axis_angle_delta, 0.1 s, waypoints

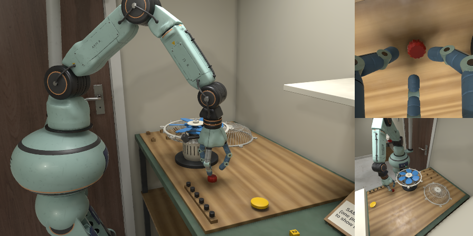R 414 -290 67, 3 7 -100, 68 73 8, 44, tips 0 -31 146, 26 14 146, -26 15 146. Base. Camera 18 -1115 494, 31 91 -27, 94 -33 -3

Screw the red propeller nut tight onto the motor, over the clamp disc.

position: 0.0 0.6 -0.8; rotation: -0.38 -0.90 -0.22 0.4; gripper: 4.6; thumb: 0.0 0.1 -0.1; index: 0.1 0.1 0.0; middle: -0.1 0.1 0.0
base: 0.0 0.1 0.0
